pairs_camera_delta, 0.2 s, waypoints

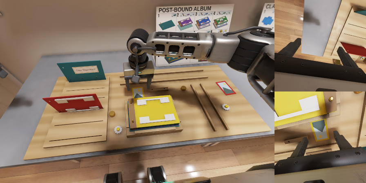R 5 -22 522, 0 62 79, -99 9 -7, 78. L -480 -51 360, 0 62 78, 99 -9 7, 110. Base. Head -7 52. Camera 466, 0 -62 -79

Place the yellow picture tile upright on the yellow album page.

R: position x=+2 y=+7 z=-12 rotation rx=-0.2 ry=+0.1 rz=-0.1 | L: position x=+0 y=+0 z=+0 | base forward=+0 left=+0 turn_left=+0.0
